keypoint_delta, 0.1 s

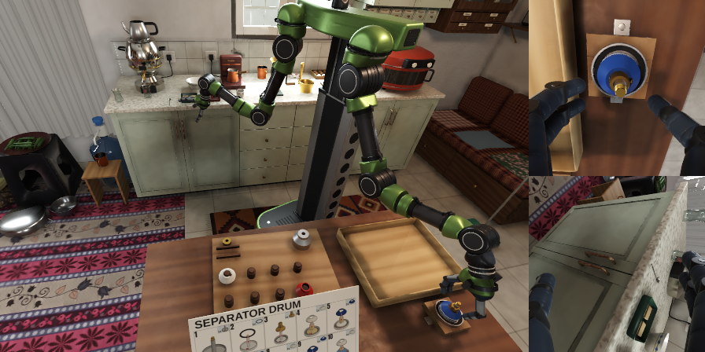R -406 750 1499, -74 62 26, -58 -79 20, 126, tips 0 -75 146, 12 74 147, -12 74 147. L 642 798 396, 0 100 0, 20 0 -98, 65, tips 0 41 145, 12 -40 147, -12 -40 147. Base. Camera 902, 4 64 77, 100 -6 0

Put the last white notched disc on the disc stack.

R500500500500500500499501500i500500500m500500500 L442478508462500499535499506t500501500i500500500m500500500 B500500500
